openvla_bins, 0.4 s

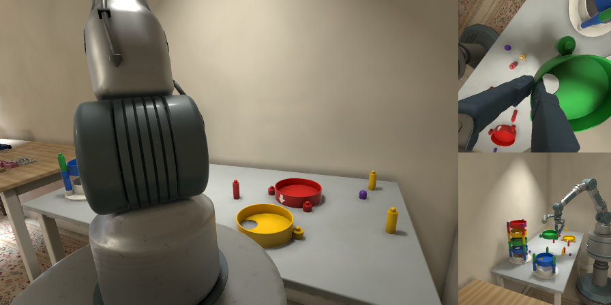R -289 -39 828, 8 96 28, -4 -27 96, 4. Base. Camera 397, -6 -96 -28

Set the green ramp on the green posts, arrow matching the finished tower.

46 119 154 126 113 124 0 128 128 128
